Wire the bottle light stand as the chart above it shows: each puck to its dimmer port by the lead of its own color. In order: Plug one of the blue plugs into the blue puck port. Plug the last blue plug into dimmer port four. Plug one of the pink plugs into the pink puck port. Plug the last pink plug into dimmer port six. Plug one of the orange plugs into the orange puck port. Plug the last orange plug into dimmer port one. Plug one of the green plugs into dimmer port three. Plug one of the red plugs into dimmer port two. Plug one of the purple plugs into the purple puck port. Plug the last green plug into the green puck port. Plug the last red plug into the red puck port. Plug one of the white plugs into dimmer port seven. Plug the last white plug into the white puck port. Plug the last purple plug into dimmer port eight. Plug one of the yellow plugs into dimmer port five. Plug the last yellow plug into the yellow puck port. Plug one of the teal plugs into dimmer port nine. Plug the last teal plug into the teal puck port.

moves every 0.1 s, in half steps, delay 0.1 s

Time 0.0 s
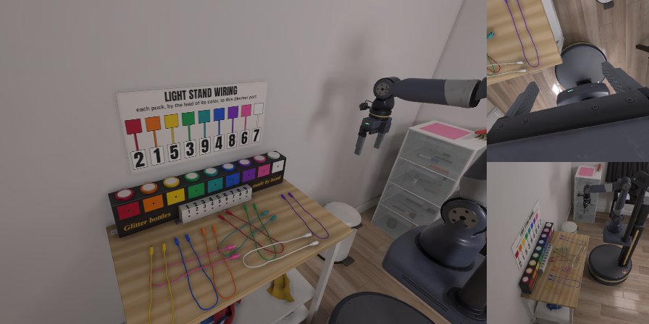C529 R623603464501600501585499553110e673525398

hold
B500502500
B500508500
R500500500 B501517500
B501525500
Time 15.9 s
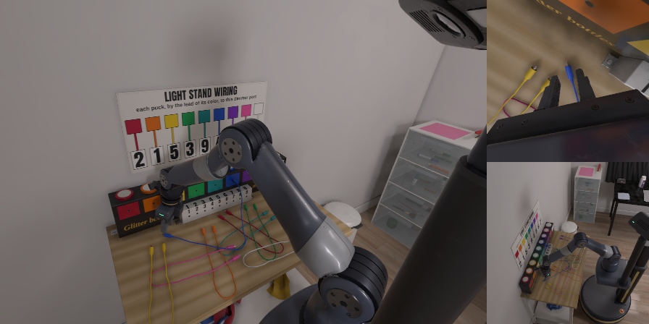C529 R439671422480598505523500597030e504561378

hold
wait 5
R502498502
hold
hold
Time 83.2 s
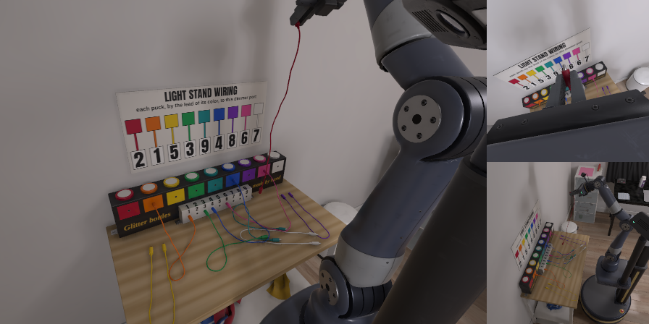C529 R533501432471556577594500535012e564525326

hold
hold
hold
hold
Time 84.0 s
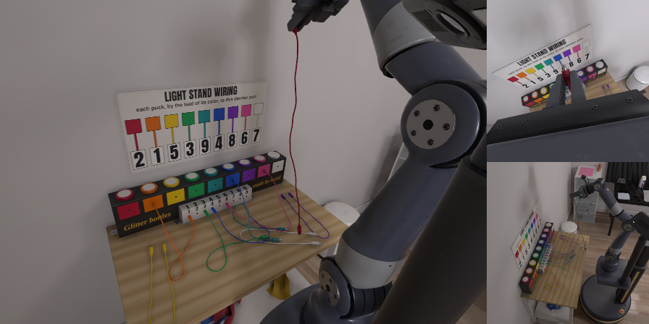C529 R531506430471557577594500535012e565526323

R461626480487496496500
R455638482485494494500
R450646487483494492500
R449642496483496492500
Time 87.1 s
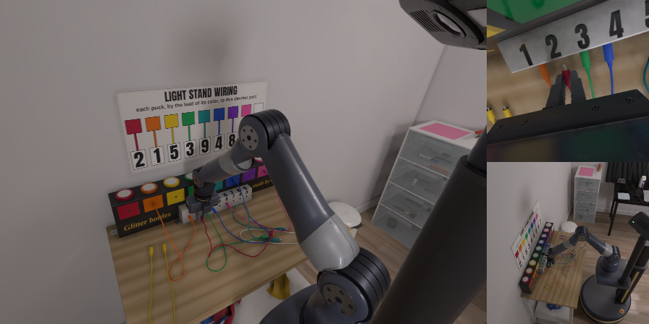C529 R467674440489598518585500553012e515557385

hold
R499500504
R496500511
R494500511
R495500509
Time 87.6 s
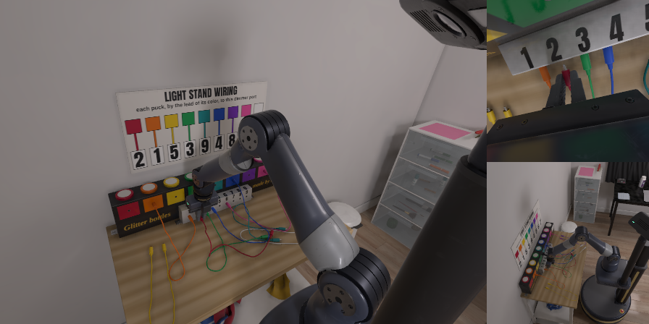C529 R467675441489598518585500553012e514558386

R495498509500498500500
R495498509
R494498511
R492498513
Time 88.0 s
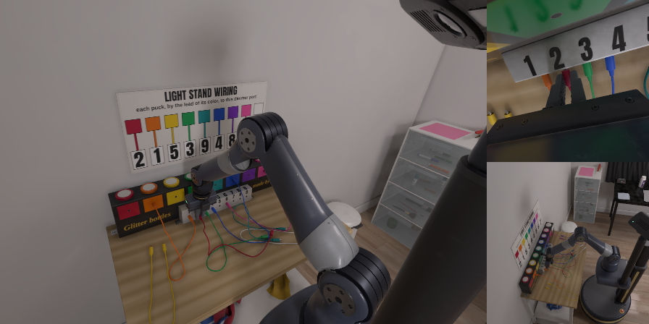C529 R466675443489598517584500554012e514560387

R490498516
R490498518
R490498516
R495498509
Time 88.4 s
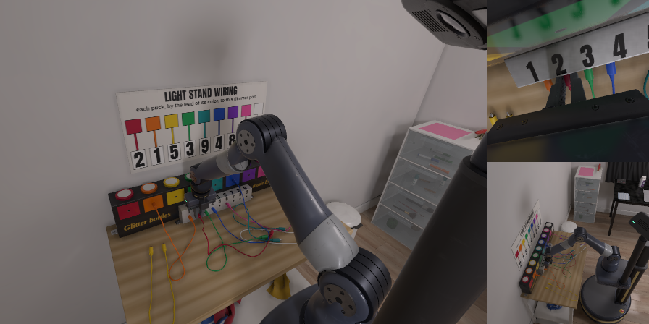C529 R465675445490598517584500554012e513561388

R499498504
R502498498
R504498497
hold
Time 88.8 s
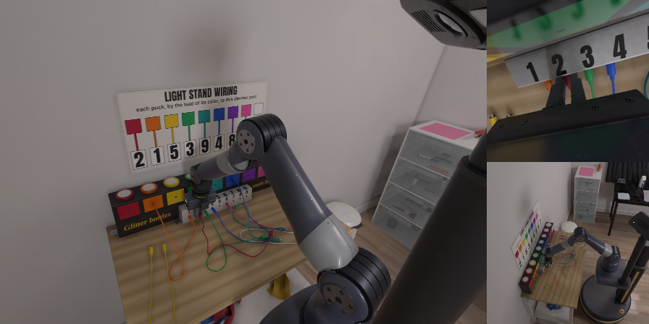C529 R465675445489598518584500554012e513561387

hold
R504496497500500500511
hold
R502498498
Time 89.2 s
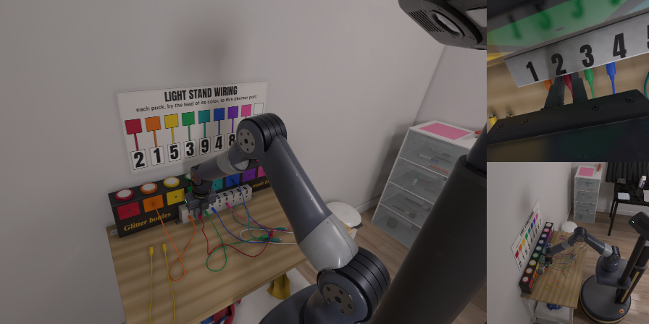C529 R465675445489598518584500554020e513560387

hold
R502490498500500500507
R504470497
R506446497
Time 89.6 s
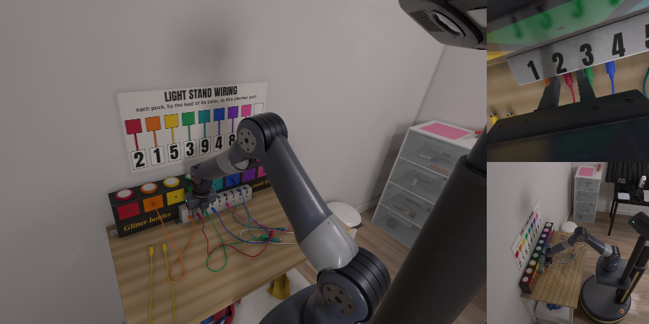C529 R465673444489598518584500554030e514560387

R505422495500502500500
R518408499
R539406506500502500500
R568424520500504500500
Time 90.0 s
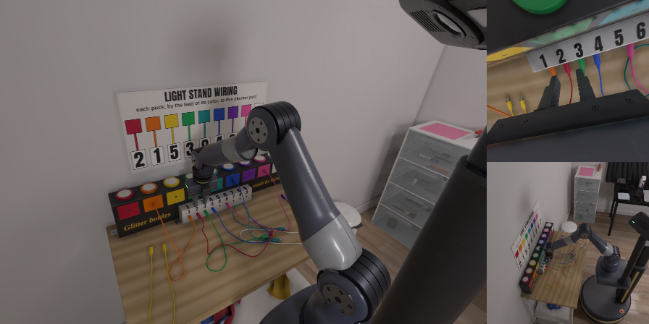C529 R468656444489598518585500553030e519551382

R594454533500504500500
R609486540498504500500
R616502545500504500500
R616508545500506500500
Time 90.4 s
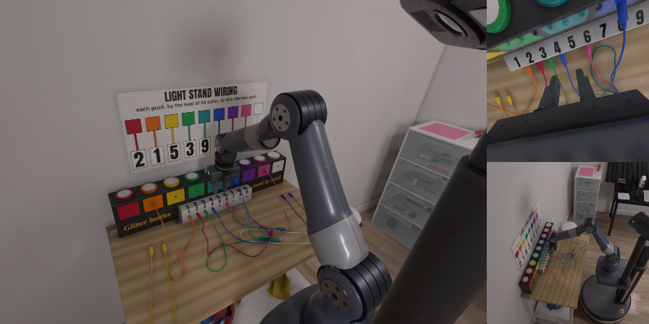C529 R489648452489598518586500550030e531544380

R614508544
R614508544500504498500
R616510545500506498500
R616510545502506500500
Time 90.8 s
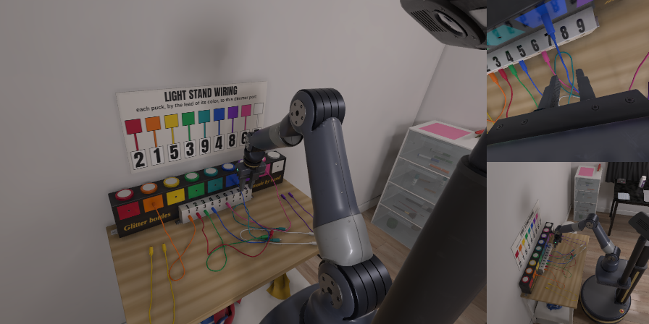C529 R514650461490598518588500547030e542543385

R614508546502506500500
R612508544
R616510545500504498500
R614510544500506500500
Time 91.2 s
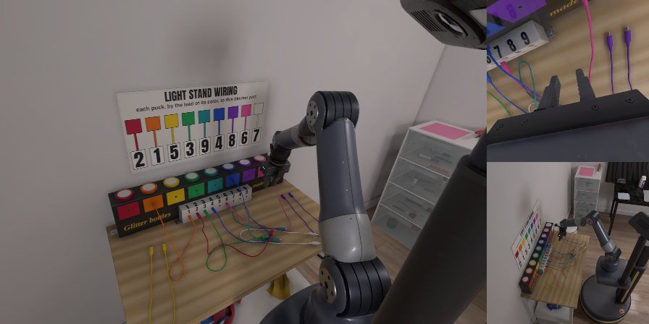C529 R539652471490598519590500544030e553545391

R614510546500506500500
R606518549
R591530555502504498500
R561546558
